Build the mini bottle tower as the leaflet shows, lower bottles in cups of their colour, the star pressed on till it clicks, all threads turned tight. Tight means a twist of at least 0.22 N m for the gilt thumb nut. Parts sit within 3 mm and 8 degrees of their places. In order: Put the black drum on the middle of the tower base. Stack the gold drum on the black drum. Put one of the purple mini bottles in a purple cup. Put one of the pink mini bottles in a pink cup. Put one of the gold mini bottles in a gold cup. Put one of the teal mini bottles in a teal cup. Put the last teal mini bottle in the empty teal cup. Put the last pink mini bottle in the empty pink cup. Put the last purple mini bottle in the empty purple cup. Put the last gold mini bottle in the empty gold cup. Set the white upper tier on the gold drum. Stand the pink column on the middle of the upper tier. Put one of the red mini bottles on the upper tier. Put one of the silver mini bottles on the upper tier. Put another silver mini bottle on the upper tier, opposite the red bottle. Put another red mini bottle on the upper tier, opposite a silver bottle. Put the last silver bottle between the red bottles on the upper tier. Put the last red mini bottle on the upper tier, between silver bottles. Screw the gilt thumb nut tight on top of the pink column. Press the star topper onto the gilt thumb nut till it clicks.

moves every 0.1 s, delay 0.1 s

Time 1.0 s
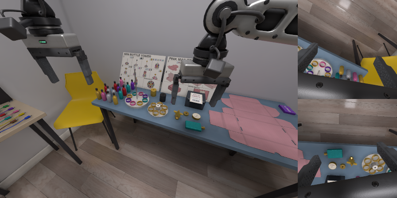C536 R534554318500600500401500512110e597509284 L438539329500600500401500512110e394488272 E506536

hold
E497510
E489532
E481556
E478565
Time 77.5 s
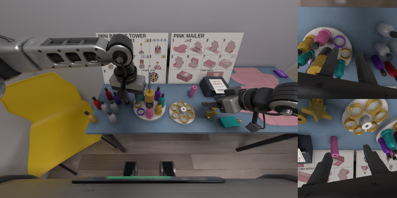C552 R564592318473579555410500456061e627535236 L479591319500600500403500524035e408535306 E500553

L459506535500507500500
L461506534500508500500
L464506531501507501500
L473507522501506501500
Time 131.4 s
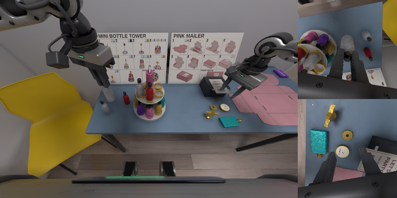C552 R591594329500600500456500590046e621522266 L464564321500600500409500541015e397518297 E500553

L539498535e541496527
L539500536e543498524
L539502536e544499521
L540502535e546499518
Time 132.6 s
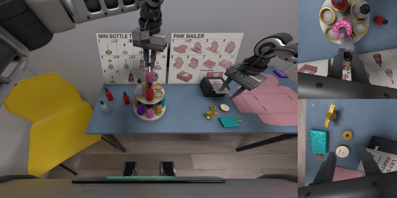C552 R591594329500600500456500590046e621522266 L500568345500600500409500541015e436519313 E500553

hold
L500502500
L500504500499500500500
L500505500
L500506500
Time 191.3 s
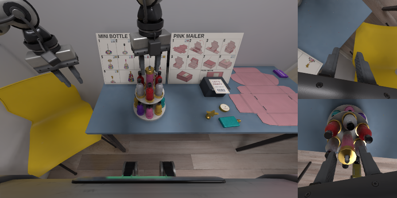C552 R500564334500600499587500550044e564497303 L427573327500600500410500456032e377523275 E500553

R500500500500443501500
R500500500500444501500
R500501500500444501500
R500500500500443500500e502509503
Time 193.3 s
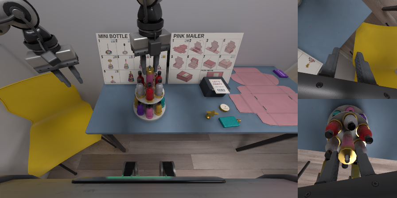C552 R500564334499600500599501513033e562493301 L427573327500600500410500456032e377523275 E500553

R500501500499556499500
R500500500499546499500
R500500500499533499500e492490494
R500500500500526499500
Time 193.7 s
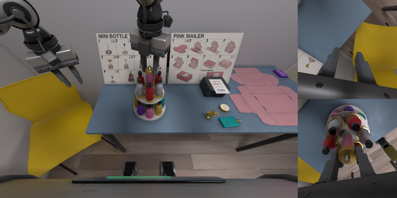C552 R500564333499600500583500444033e559488298 L427573327500600500410500456032e377523275 E500553

R500500500500523499500
R500500500500518499500
R500500500500512500500
R500500500500509500500
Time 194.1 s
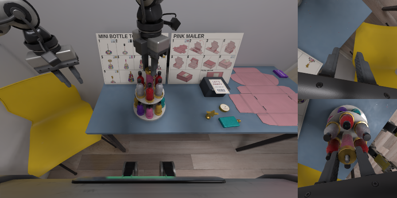C552 R500565334500600500562500422033e557486297 L427573327500600500410500456032e377523275 E500553

R500500500500509500500
R500500500500509500500
R500500500500508500500
R500500500500505500500
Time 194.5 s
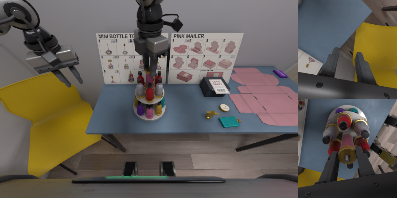C552 R500565334500600500553500415033e556485296 L427573327500600500410500456032e377523275 E500553

hold
hold
R500500500499510500500
R500500500499518500500
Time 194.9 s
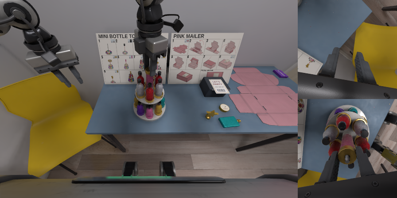C552 R500565334500600500549500413033e556485296 L427573327500600500410500456032e377523275 E500553

R500500500500514500500
hold
hold
R501500500500510499500
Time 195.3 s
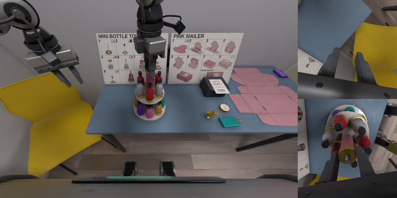C552 R500565334499600500536500407033e555484295 L427573327500600500410500456032e377523275 E500553

R501500500500517499500
R500500500500513500500
hold
hold
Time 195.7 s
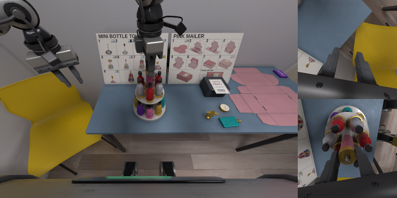C552 R500565334500600500521500402032e554483294 L427573327500600500410500456032e377523275 E500553

R500500500500509500500
R500500500500517500500
R500500500499513500500
hold
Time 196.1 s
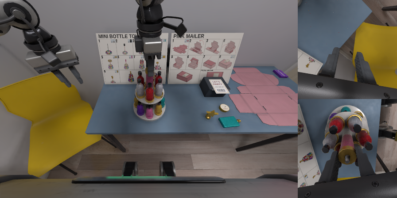C552 R500565334500600500510500400032e553483294 L427573327500600500410500456032e377523275 E500553

hold
R500500500500502500514
hold
hold
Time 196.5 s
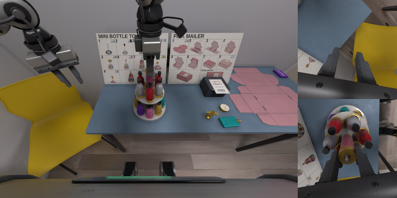C552 R500565334500600500506500400046e553482294 L427573327500600500410500456032e377523275 E500553

hold
R500499500
R500494500
R500487500
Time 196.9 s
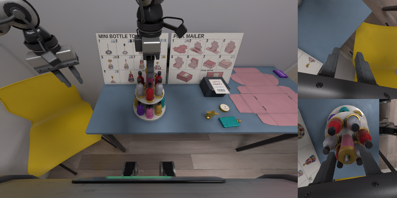C552 R500564334500600500505500400046e553482293 L427573327500600500410500456032e377523275 E500553

R503482499
R507483498500501500500
R516495497500502500500
R525509495500503500500
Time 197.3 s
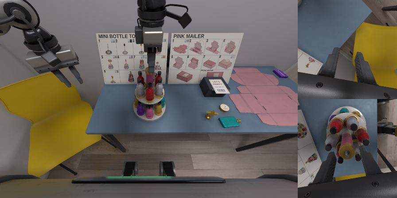C552 R502558333499600500504500400046e557479291 L427573327500600500410500456032e377523275 E500553

R536520493500504500500
R542524491500504500486
R545525490500504499500e534503494
R546526490500504499500e542512497
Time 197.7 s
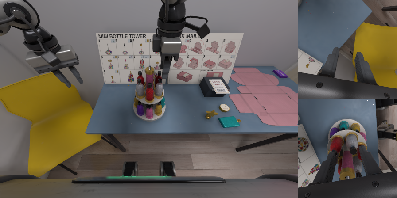C552 R518566329499600500498500400046e570480288 L427573327500600500410500456032e377523275 E500553

R546526490500504500500e550522499
R546526490500504500500e553528498
R545526490500504500500e552533495
R545526490500504499500e550537491
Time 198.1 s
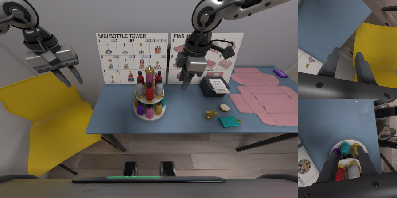C552 R535576325499600500493500400032e586487287 L427572327500600500410500456032e377523275 E500553

R545526490500504499500e549541485
R545526491500504500500e546543480
R546526490500504500500e542544474
R546526490500504499500e537544470
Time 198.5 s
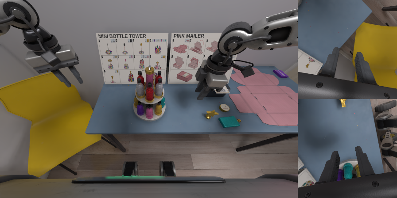C552 R556589320499600500486500401032e612509277 L427573327500600500410500456032e377523275 E500553

R544526490500504499500e531544468
R541524491500504500500e525538466
R533521493500503500500e516526473
R521518496500502499500e508515485
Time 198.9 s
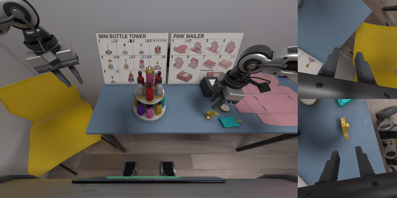C552 R575599316499600500481500402032e622525264 L427572327500600500410500456032e377523275 E500553

R510515499e502508497
R503513499e500505501
R500508500e500503501
hold
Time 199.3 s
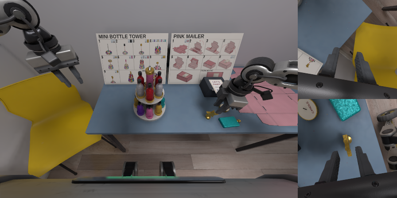C552 R579606315500600500480500402032e623528263 L427573327500600500410500456032e377523275 E500553

hold
hold
hold
R499505500
R499511500
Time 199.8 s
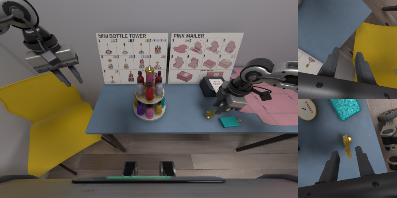C552 R578606315500600500480500402032e623528263 L427572327500600500410500456032e377523275 E500553

R499518500
R499522500
R500522500e499509505
R500520500e499510505
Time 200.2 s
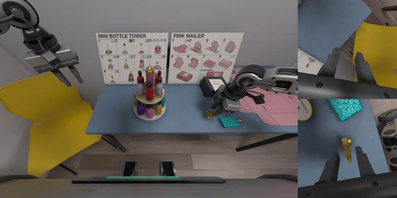C552 R578614315500600500480500402032e622530266 L427572327500600500410500456032e377523275 E500553

R500514500
R500508500
R500503500 L500500500
hold
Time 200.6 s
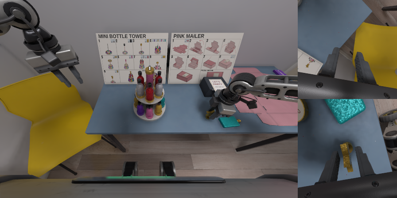C552 R578619315500600500480500402032e621532267 L427573327500600500410500456032e377523275 E500553

R500500500500500500468
hold
hold
hold
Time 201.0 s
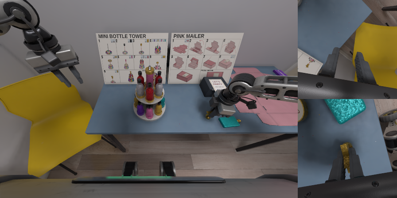C552 R578619315500600500480500402009e621532267 L427573327500600500410500456032e377523275 E500553

R500499500
R500493500
R498485501
R490478502500499500500
R480473504500498500500
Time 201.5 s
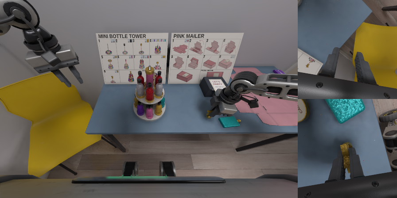C552 R577615315500600500480500402010e622531267 L427573327500600500410500456032e377523275 E500553

R469468507500498500500
R462465508499497500500
R459464509499497500500e481482530
R458464509500497500500e480481529
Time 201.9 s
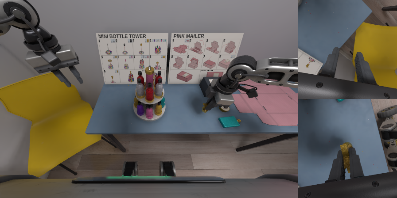C552 R564601318500600500484500401010e616525276 L427573327500600500410500456032e377523275 E500553

R458463509500497500500e477480528
R459464509e476480526
R459464509500498501500e472480525
R458464509500497501500
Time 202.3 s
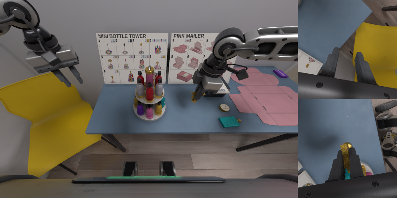C552 R546585323500600500487500401010e606517288 L427573327500600500410500456032e377523275 E500553

R458464509500497500500
R458464510500497500500
R459464509500497500500
R459464509500497500500
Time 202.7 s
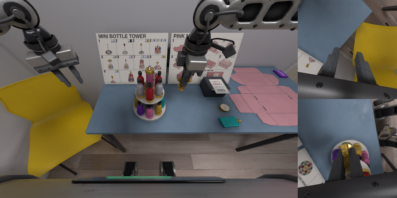C552 R528570327500600500492500400010e591509298 L427573327500600500410500456032e377523275 E500553

R459464509500497501500
R459465509500497501500
R461466509
R463469508501498500500
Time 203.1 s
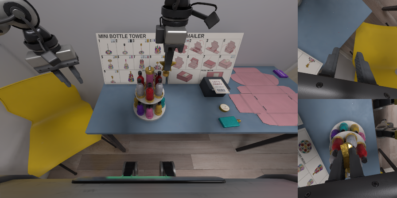C552 R510554331500600499496499400010e574502303 L427573327500600500410500456032e377523275 E500553

R472478506501498500500
R481488504500498500500
R491500502
R497509501
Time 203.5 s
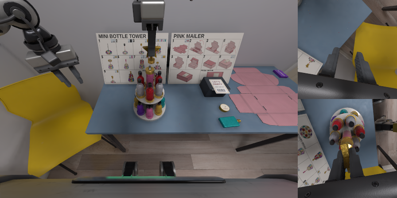C552 R500546333500600500499500400010e565499304 L427573327500600500410500456032e377523275 E500553

hold
R501503500
hold
hold
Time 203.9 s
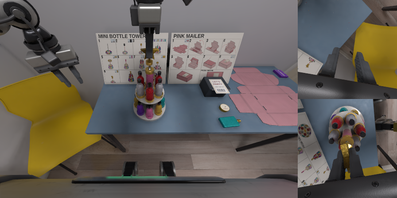C552 R500548333500600500498500400010e565500304 L427573327500600500410500456032e377523275 E500553

hold
R500501500
R501502501
R501504501
R500505500
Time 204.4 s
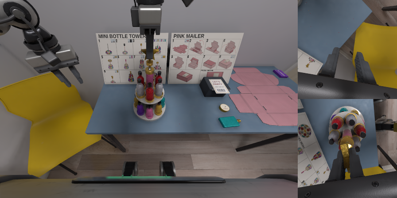C552 R500549334500600500498500400010e565500304 L427573327500600500410500456032e377523275 E500553

R500505500
R500505500
R500504500
R500502500
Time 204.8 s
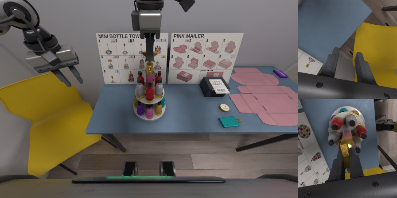C552 R500551334500600500498500400010e565501305 L427573327500600500410500456032e377523275 E500553

hold
R500500500
hold
R500501500
R500503500
R500505500
R500505500
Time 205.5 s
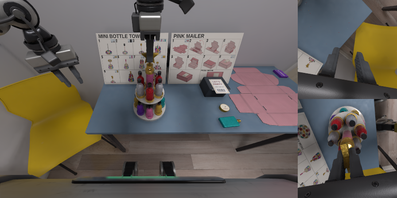C552 R500552334500600500498500400010e566502305 L427573327500600500410500456032e377523275 E500553

R500508500
R500510500
R500512500
R500514500
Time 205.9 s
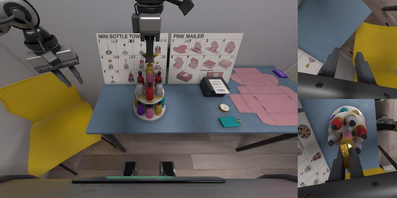C552 R500552334500600500498500400010e566502305 L427573327500600500410500456032e377523276 E500553

R500515500
R500517500
R500501501
hold
hold
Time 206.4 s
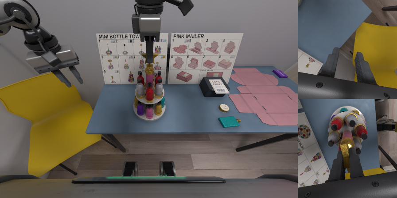C552 R500552334500600500498500400010e565502305 L427573327500600500410500456032e377523276 E500553

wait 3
R500499500
R500498500
hold
hold
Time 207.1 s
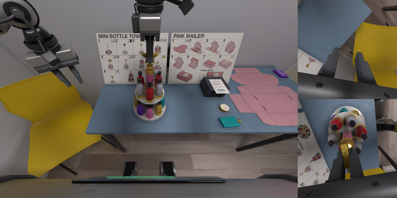C552 R500552334500600500498500400010e566502305 L427573327500600500410500456032e377523275 E500553

hold
R500500500500500500500
hold
hold
hold
R500500500500500500520
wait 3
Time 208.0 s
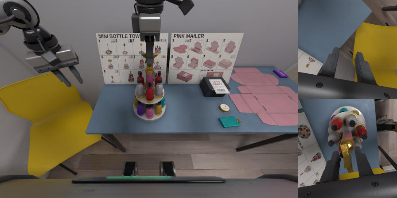C552 R500552334500600500498500400030e566502305 L427573327500600500410500456032e377523275 E500553

R500497500
R500490500
R501480500
R502471499
R508470498
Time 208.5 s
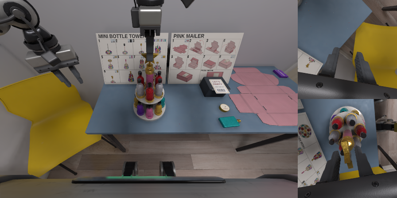C552 R500546334500600500498500400030e565498303 L427573327500600500410500456032e377523275 E500553

R521482498
R536496497
R547506496
R553510495
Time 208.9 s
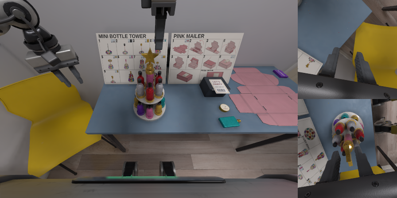C552 R511540332500600500498500400030e577498300 L427573327500600500410500456032e377523275 E500553

R555511494
R556511494
R555511494
R555510494
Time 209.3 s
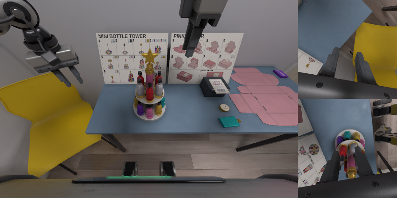C552 R535545329500600500498500400030e597504291 L427573327500600500410500456032e377523275 E500553

R555510494
R554510494
R551510495
R544509495
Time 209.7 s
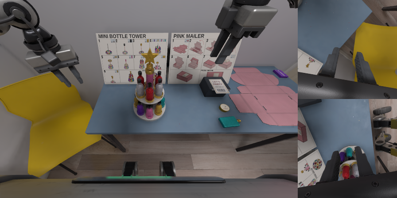C552 R558549326500600500498500400030e612511278 L427573327500600500410500456032e377523275 E500553

R531506497
R518503498
R507501499
hold
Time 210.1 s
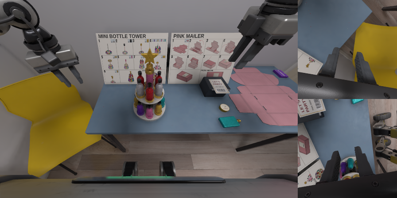C552 R570552325500600500498500400030e616514273 L427573327500600500410500456032e377523275 E500553

hold
hold
hold
hold
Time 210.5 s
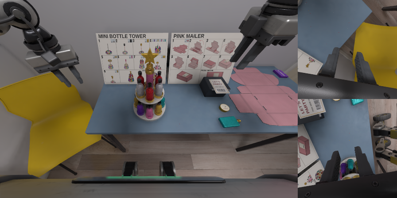C552 R570552325500600500498500400030e616514273 L427573327500600500410500456032e377523275 E500553

hold
hold
hold
hold
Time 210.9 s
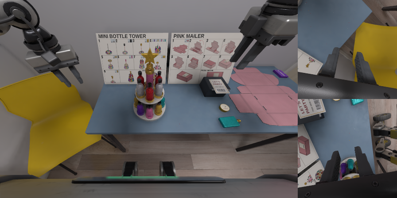C552 R570552325500600500498500400030e616514273 L427573327500600500410500456032e377523275 E500553

done
